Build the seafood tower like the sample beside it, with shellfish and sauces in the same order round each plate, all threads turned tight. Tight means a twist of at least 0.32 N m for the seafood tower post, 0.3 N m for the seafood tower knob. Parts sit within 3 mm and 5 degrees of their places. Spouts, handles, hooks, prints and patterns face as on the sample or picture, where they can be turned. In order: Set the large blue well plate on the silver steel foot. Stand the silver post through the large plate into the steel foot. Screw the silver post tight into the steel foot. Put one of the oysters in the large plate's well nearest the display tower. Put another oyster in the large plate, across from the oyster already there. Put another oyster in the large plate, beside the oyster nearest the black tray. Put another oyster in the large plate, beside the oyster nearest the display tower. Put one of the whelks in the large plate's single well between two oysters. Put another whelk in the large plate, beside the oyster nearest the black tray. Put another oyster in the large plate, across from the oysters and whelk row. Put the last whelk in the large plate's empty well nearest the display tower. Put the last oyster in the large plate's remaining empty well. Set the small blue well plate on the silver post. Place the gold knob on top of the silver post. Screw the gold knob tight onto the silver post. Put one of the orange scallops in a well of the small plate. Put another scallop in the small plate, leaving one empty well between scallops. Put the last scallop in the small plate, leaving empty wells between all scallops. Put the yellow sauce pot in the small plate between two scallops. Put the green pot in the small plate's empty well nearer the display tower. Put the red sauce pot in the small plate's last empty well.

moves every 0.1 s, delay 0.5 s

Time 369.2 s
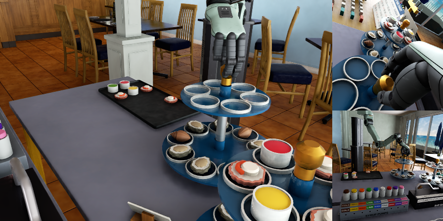C525 R542555433501600500502500400030t519530648i531580650m507579649r486549572e564535536

R500500499501538501500r500501499
R499501499501539501500
R499501499501539500500
R499500499501538500500
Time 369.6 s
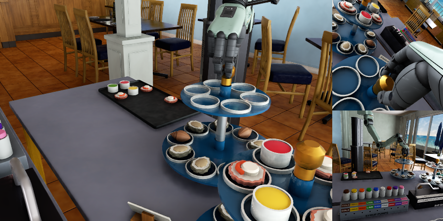C525 R542555433501600500445500416030t518530648i531580650m508580649r486550569e573537535

R499500499501535500500
R499500499501533500500
R499500500501528500500t508538486
R499500500501522500500
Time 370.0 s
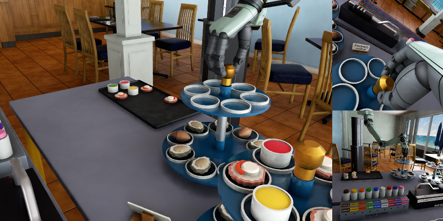C525 R542555433500600499408500462030t518530648i531580650m508579649r486552568e579531528

R499500500501513500500
hold
hold
R499500500500500500500
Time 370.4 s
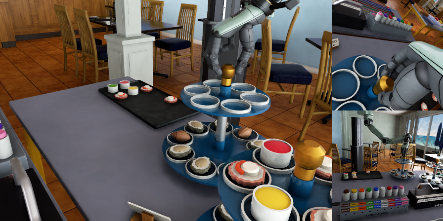C525 R542555433500600499401500516030t517530648i531579650m508580649r486552568e581518516

hold
hold
hold
R499500500501499499500t508534489i498483495m499485494
